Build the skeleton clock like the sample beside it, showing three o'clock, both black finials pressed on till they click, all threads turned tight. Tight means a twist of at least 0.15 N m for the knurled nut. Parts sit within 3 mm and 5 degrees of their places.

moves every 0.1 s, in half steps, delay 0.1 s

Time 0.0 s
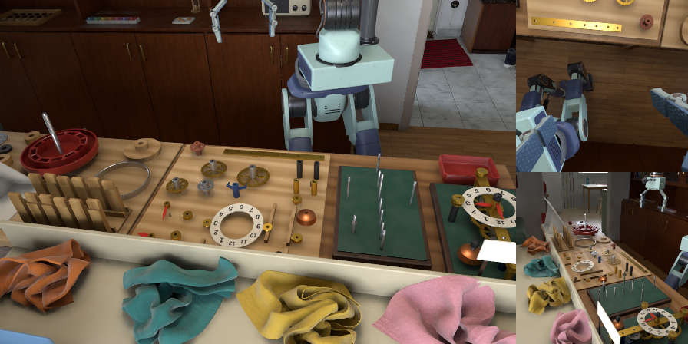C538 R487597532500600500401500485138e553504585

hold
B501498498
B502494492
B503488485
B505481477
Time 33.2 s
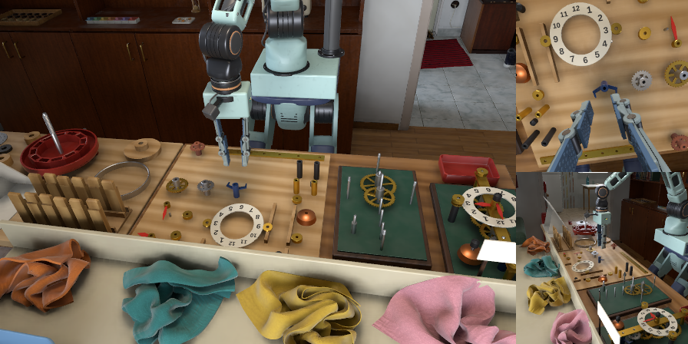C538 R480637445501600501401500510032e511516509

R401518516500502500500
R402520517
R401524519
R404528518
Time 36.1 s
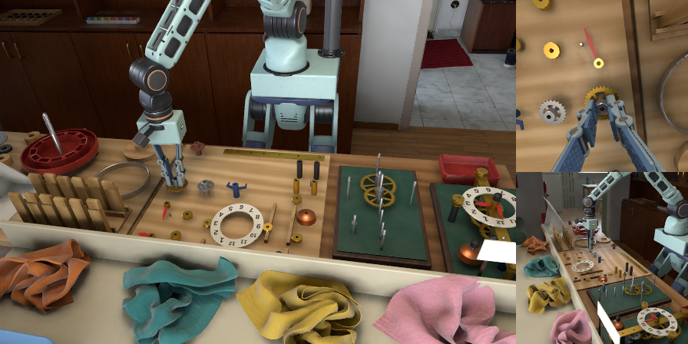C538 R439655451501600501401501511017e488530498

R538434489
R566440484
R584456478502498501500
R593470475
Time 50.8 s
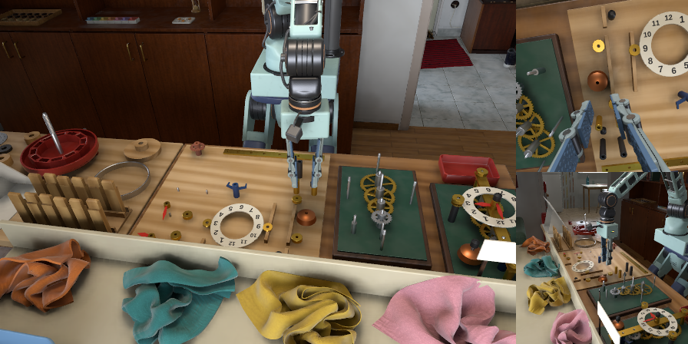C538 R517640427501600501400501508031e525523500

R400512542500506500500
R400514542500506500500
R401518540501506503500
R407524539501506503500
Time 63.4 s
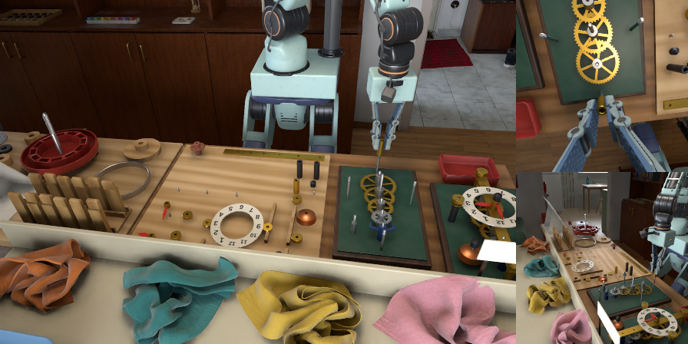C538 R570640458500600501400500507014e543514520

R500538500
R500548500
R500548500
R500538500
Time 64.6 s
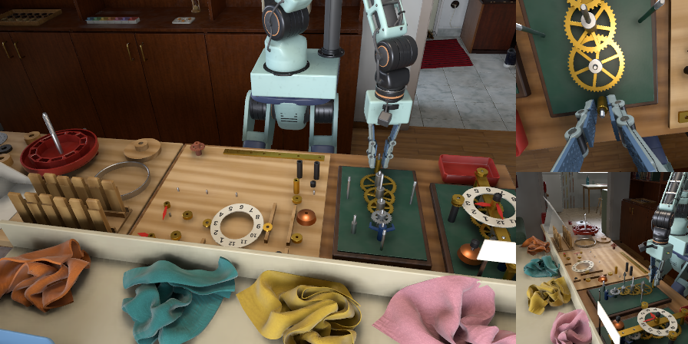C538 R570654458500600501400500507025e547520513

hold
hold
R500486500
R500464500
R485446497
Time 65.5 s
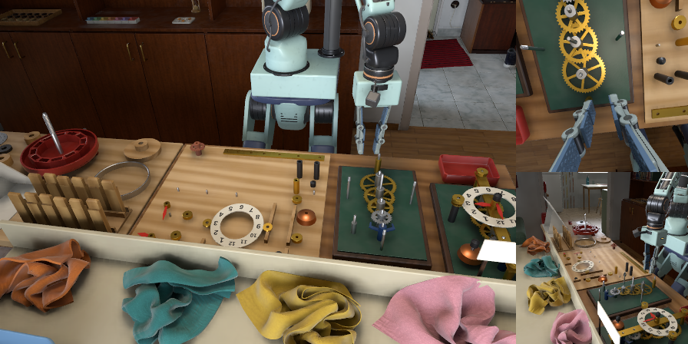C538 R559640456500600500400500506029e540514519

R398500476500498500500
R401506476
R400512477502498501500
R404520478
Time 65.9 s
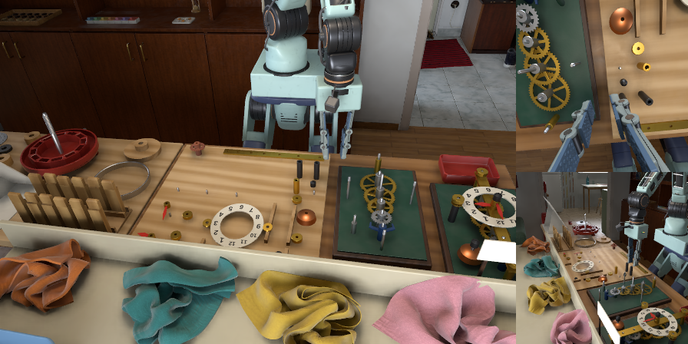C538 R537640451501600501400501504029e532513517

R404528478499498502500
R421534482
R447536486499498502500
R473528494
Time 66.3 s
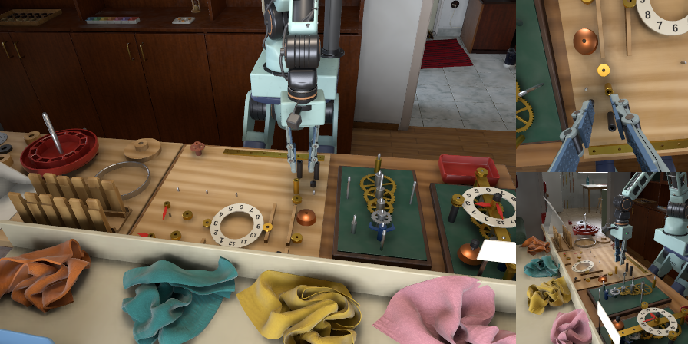C538 R519646446501600501400501503029e526516510

R491512496
hold
R500500500
hold
R499506497
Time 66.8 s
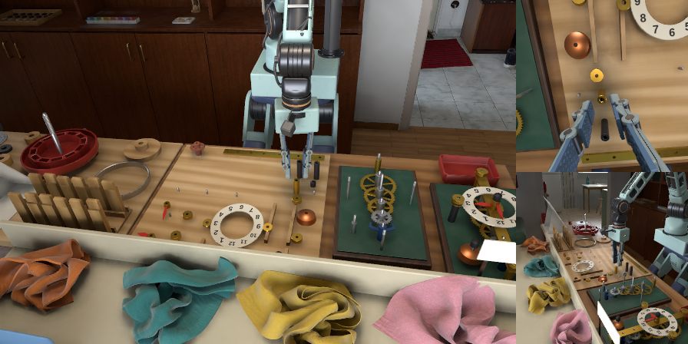C538 R517649446500600501400500502029e525517507

R499516494
R499524494
R499530497
R498528499
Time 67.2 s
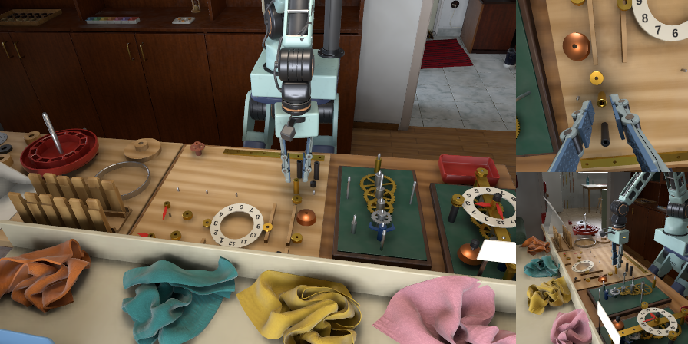C538 R516652445500600501400500502029e525519505

R500522500
R500512500
R500504500
hold
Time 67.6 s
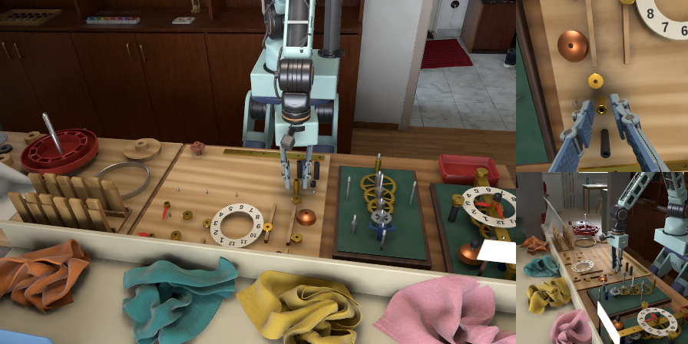C538 R516657445500600501400500502029e525521502

R502500501500500500479
hold
hold
hold
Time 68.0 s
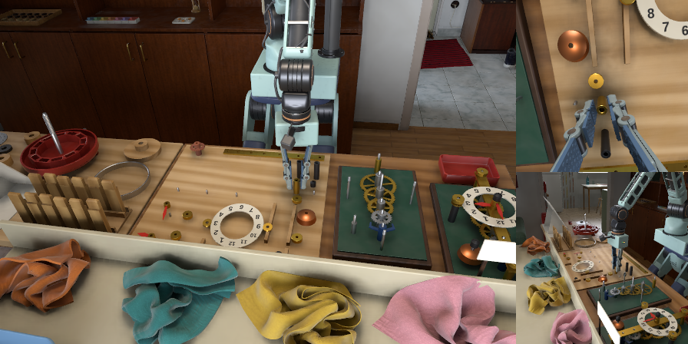C538 R516657445500600501400500502016e525521502

hold
hold
R500496500
R500482500
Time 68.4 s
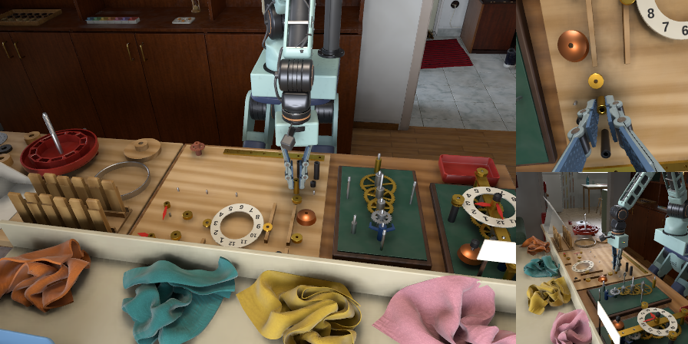C538 R516657445500600501400500502014e525521502

R503464495
R516444479
R529432459
R544436440
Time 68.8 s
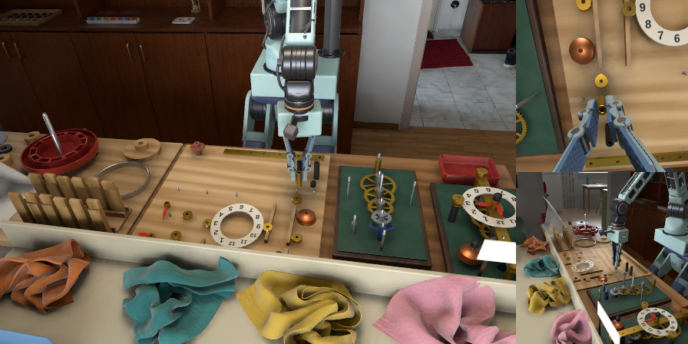C538 R519647442500600500400500502014e525519505

R556450426
R562466421500502500500
R565472416
R565478416
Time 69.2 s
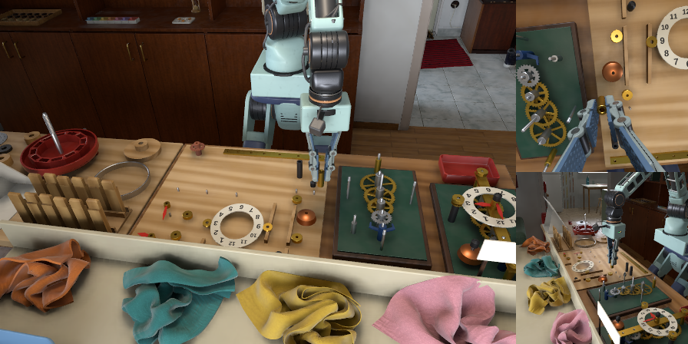C538 R531637426500600501400500503014e530522502

R566484414
R569490414
R566494414
R562502416
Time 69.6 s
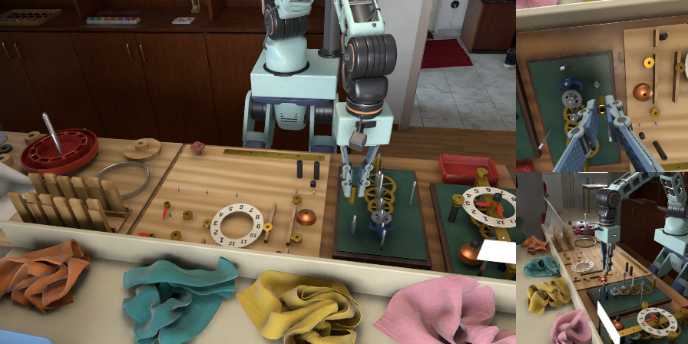C538 R546634407500600502400499503014e536535490

R558510423
R542518444
R525520466
R511510483
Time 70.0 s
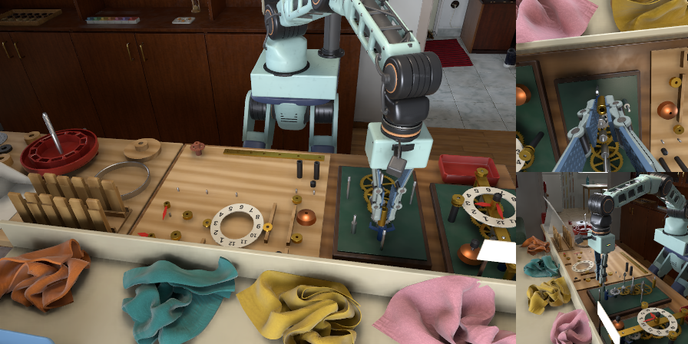C538 R556637393499600502400499503014e540555478

R503502495
hold
hold
R500504500
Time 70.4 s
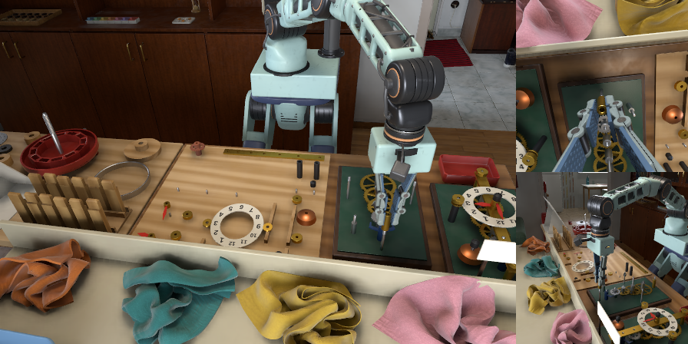C538 R557638392500600501400500503014e540558477

R500510500500502500500
R500512500
R501514498
R501526498
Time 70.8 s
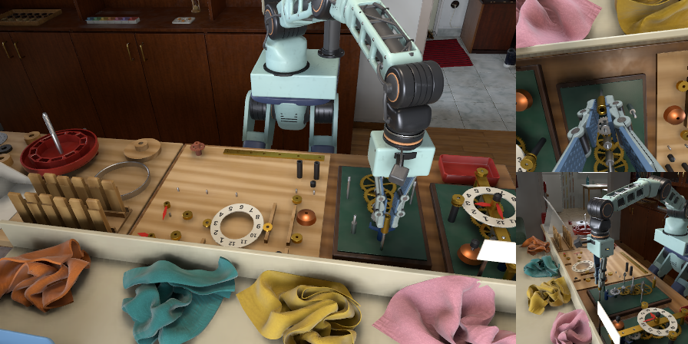C538 R557640392500600501400500504014e540558477

R500538500
R500546500
R502546501
R500540500
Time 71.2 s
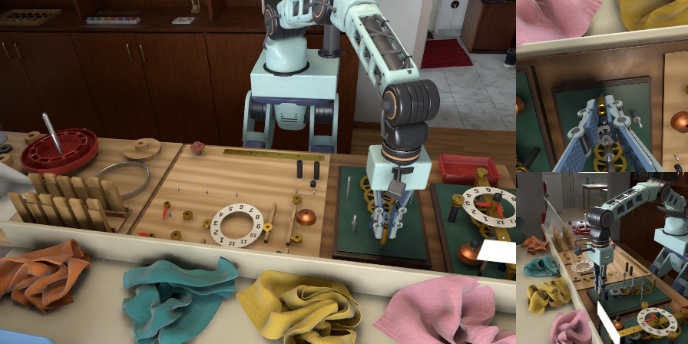C538 R557649392500600501400500504014e540561476

R500526500
R500512500
R500504500
hold
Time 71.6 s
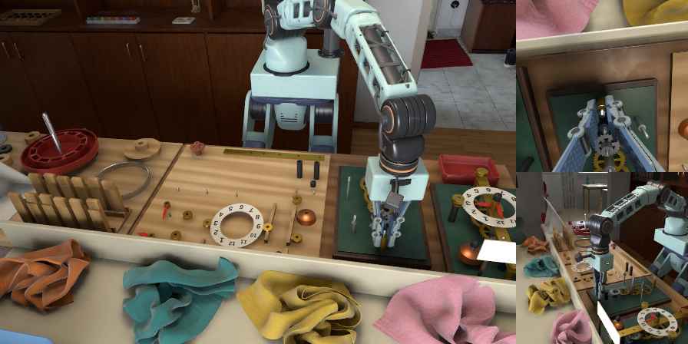C538 R557654392500600501400500504014e541563475

hold
R500500500500500500511
hold
hold
hold
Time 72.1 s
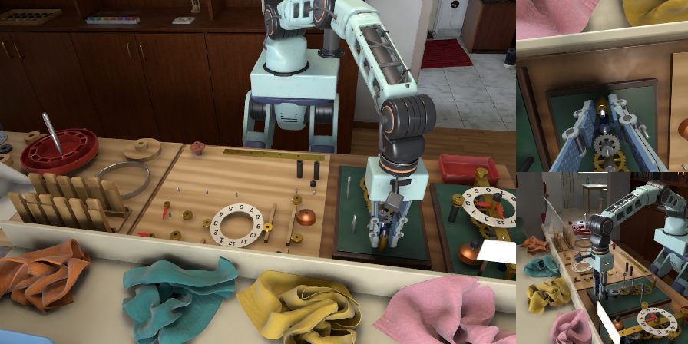C538 R557654392500600501400500504025e541563475

R500486500
R500460500
R492440516e504452519
R479436546
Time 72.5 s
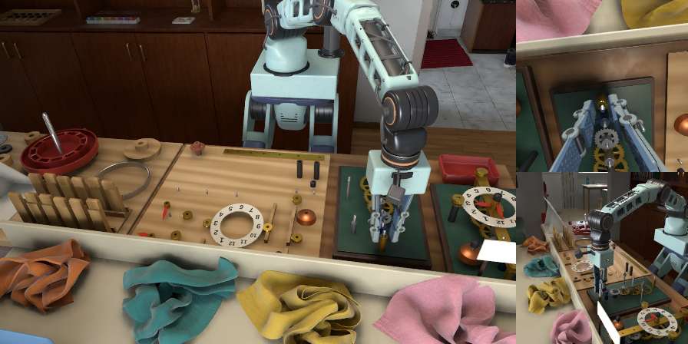C538 R557648392500600501400500504025e540562476

R470446574500498500504
R464464591
R460482601
R459492602
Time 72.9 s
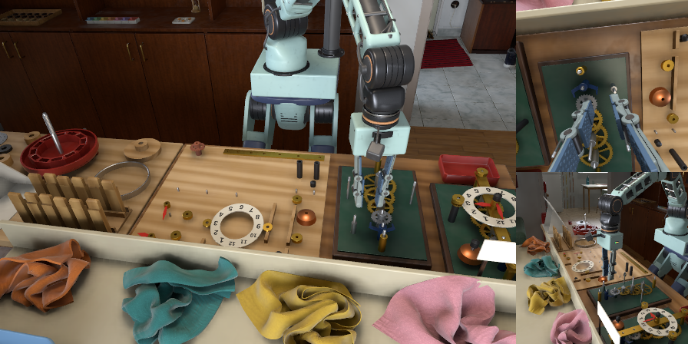C538 R550638409500600500400501503029e540539488

R459496602
R458502604
R459506602
R459510602
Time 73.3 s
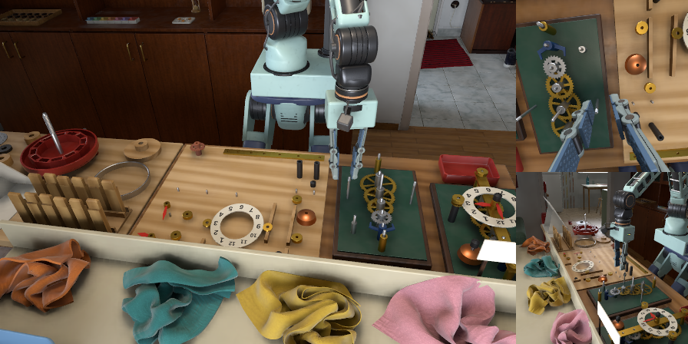C538 R541638431500600499400500503029e535522504

R458514600
R459520598
R468530582
R479538553502498501500
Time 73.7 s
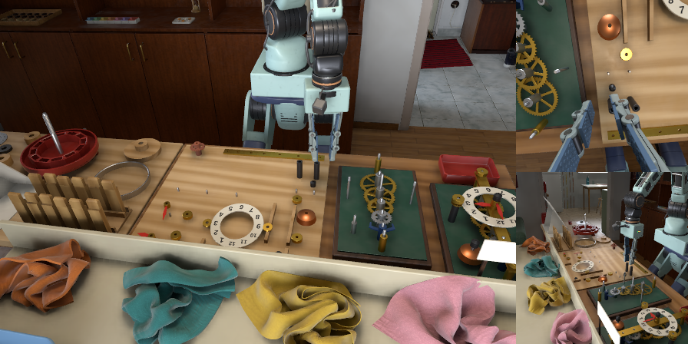C538 R532641453500600500400500503029e530512517

R490532527
hold
R499502502
hold
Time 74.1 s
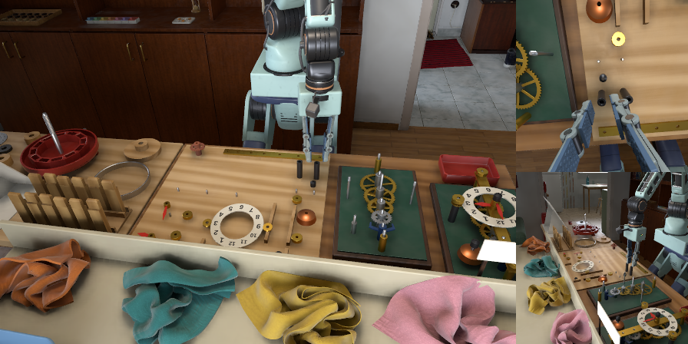C538 R530646458500600500400500502029e529512518

hold
R500512500
R502524501503500499500
R502532501
R501532498
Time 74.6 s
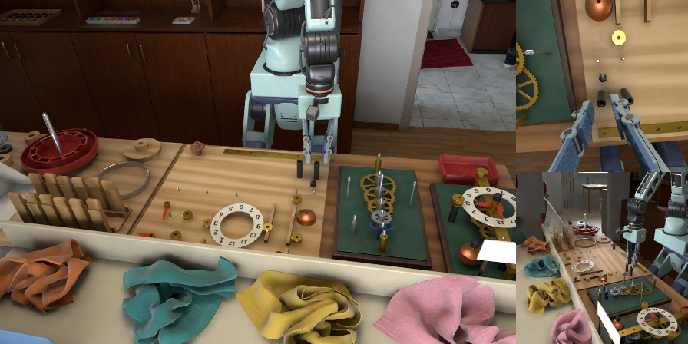C538 R530649459500600501400500502029e529513516

R500526500
R500518500
hold
hold
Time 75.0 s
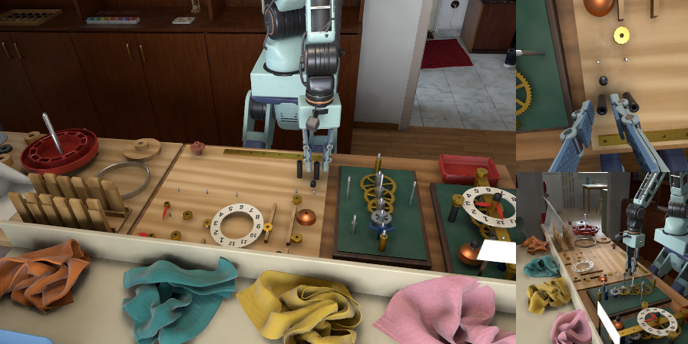C538 R530655458500600502400500502029e530515511

R500500500500500500479
R500500500
hold
hold
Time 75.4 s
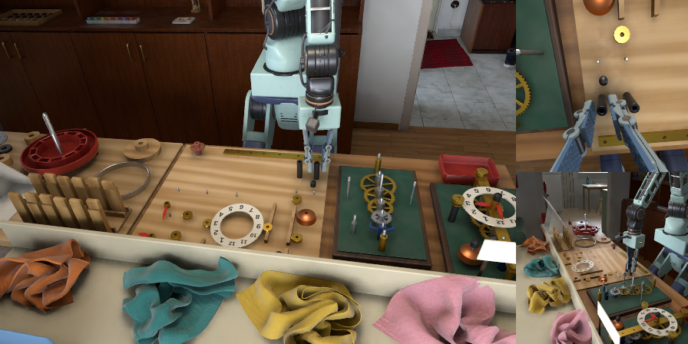C538 R530655459500600502400500502018e530516511

hold
hold
R500496500
R500480500
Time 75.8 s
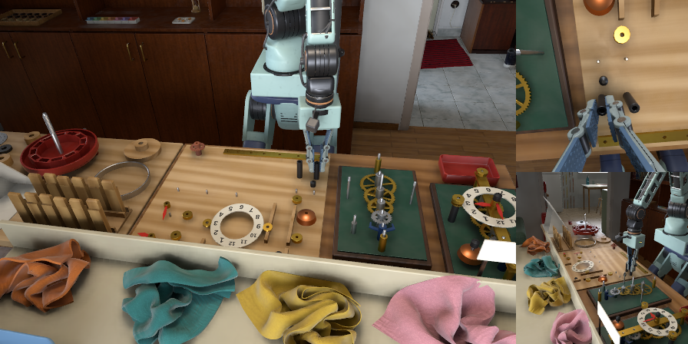C538 R530655459500600502400500502014e530516511

R502462497
R511438483
R523422465500502500500
R536426445
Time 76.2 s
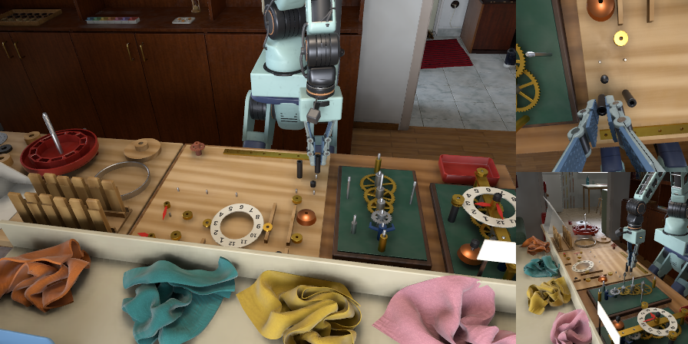C538 R531647457500600501400500502014e529513516

R545440429e525512488
R552458422
R553474423497502501500
R539496442
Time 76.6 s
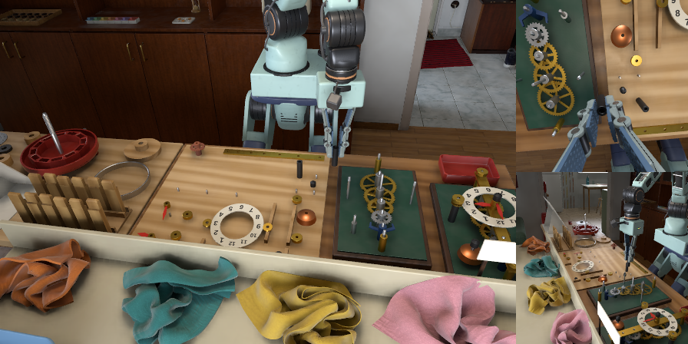C538 R541633442500600502400500503014e533515514

R524512463498500499500
R509512482
hold
hold
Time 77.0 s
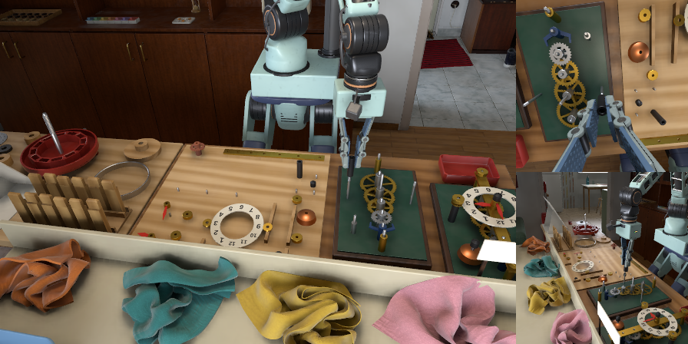C538 R547634433500600501400500504014e537520508

hold
R500504500
R500508500
R499514502
